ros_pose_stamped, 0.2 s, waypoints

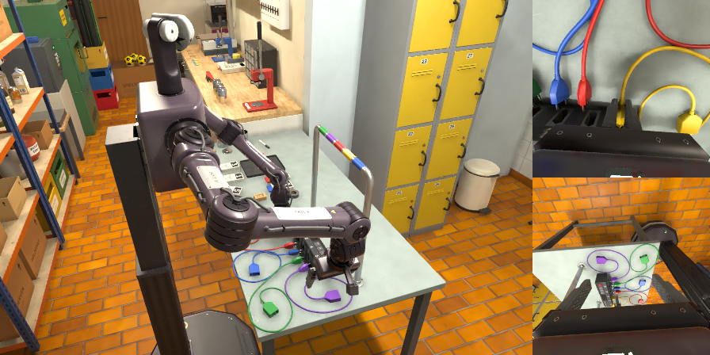R 387 -423 1068, 0 38 -93, -100 -1 0, 110. L 450 102 794, 14 1 -99, -1 100 1, 12. Base. Camera 25 -1089 1873, 23 82 -53, 96 -29 -3
right_pose: {position: {x: 0.3873, y: -0.4234, z: 1.0675}, orientation: {x: -0.698, y: 0.690, z: 0.137, w: 0.137}}
right_gripper: {position: 0.1098}
left_pose: {position: {x: 0.4501, y: 0.1021, z: 0.7938}, orientation: {x: -0.007, y: 0.997, z: 0.004, w: 0.072}}
left_gripper: {position: 0.0122}
base: {forward: 0.0000, left: 0.0000, turn_left: 0.000}

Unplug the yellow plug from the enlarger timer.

right_pose: {position: {x: 0.3846, y: -0.4241, z: 1.0680}, orientation: {x: -0.698, y: 0.690, z: 0.136, w: 0.138}}
left_pose: {position: {x: 0.4278, y: 0.0980, z: 0.7923}, orientation: {x: -0.004, y: 0.998, z: 0.002, w: 0.069}}
left_gripper: {position: 0.0001}
base: {forward: -0.0008, left: -0.0001, turn_left: 0.000}
